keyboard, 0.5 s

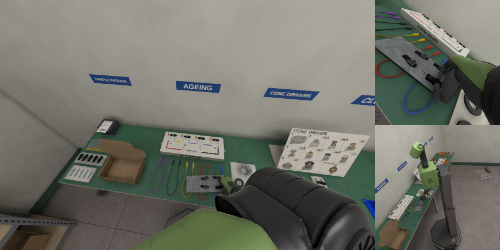R 208 845 198, -13 99 3, -21 -5 98, 6, tips 18 31 107, 18 61 108, 7 44 67, -10 41 59. Base. Camera 857, 0 77 64, 100 0 0

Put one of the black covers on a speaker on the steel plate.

> z10 thumb 2 -9 1 index -1 11 2 middle 0 0 2 ring 0 0 2
